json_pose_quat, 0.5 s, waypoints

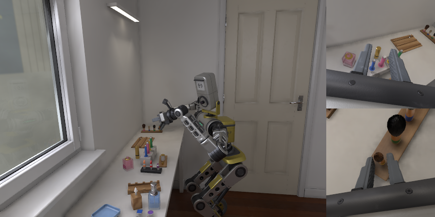R 371 -516 33, 58 33 -74, 49 -87 0, 23. L 470 247 334, 59 -72 -36, -77 -64 0, 32. Base. Camera 583 1533 678, -12 -97 -21, -99 13 -3
{"right": {"position": [0.371, -0.516, 0.033], "rotation": [0.092, -0.902, -0.238, -0.348], "gripper": 0.023}, "left": {"position": [0.470, 0.247, 0.334], "rotation": [0.240, 0.746, -0.353, 0.511], "gripper": 0.032}, "base": [0.000, 0.000, 0.000]}

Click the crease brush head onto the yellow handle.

{"right": {"position": [0.373, -0.515, 0.030], "gripper": 0.000}, "left": {"rotation": [0.241, 0.746, -0.352, 0.511]}}
